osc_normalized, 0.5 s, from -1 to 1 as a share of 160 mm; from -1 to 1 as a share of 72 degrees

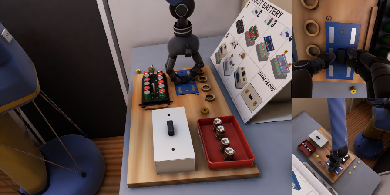R 687 -512 51, 0 0 -100, -87 49 0, 28, tips 0 -26 176, 15 24 178, -15 24 178. Base. Camera 286 -1038 515, 30 71 -64, 86 -50 -15

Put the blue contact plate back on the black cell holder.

[0.000, 0.000, 0.000, 0.000, 0.000, 0.000, 0.79, 0.000, 0.040, 0.000, 0.000, -0.048, -0.001, 0.000, -0.044, -0.002, 0.000, 0.000, 0.000]
